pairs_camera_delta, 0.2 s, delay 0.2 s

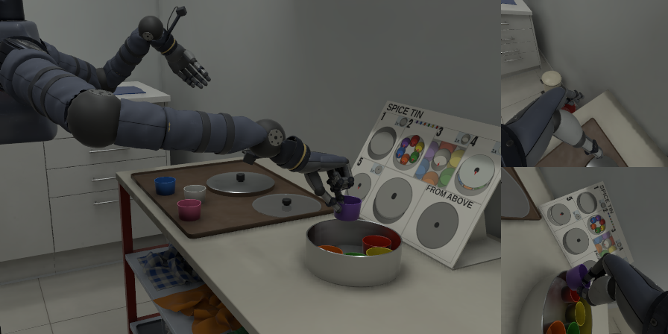R 182 76 1141, 45 88 12, 70 -44 56, 0, tips 15 38 124, 17 51 126, 6 44 66, -10 41 59, -21 41 54. L -140 -280 1735, 74 67 2, 4 -2 -100, 96, tips 15 12 123, 21 -106 124, 4 -106 125, -13 -107 122, -28 -104 102. Base. Camera 501, 0 -96 -28

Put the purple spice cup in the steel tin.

R: position x=+7 y=+7 z=-5 rotation rx=+0.1 ry=+1.4 rz=+0.1 thumb thumb_x=+0 thumb_y=+6 thumb_z=-2 index index_x=+1 index_y=-6 index_z=-2 middle middle_x=+0 middle_y=+0 middle_z=+0 ring ring_x=+0 ring_y=+0 ring_z=+0 little little_x=+0 little_y=+0 little_z=+0 | L: position x=+0 y=+0 z=+0 | base forward=+0 left=+0 turn_left=+0.0
